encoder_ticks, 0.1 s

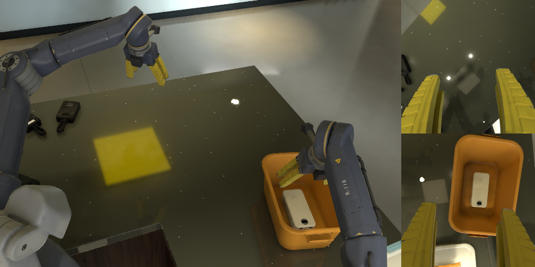R joints 99 32 -80 78 -118 105 -34, 727 -170 267, 22 24 -94, 75 -66 1, 100. L joints 114 48 -95 80 -130 117 14, 693 422 331, 30 12 -95, 38 -92 0, 89. Camera -63 -416 1121, 58 46 -68, 66 -75 6
3178,2414,1136,2936,700,3245,1656,100,3350,2598,971,2961,563,3377,2207,89

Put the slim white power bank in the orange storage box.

3180,2417,1136,2940,705,3251,1655,99,3350,2598,971,2961,563,3378,2207,88
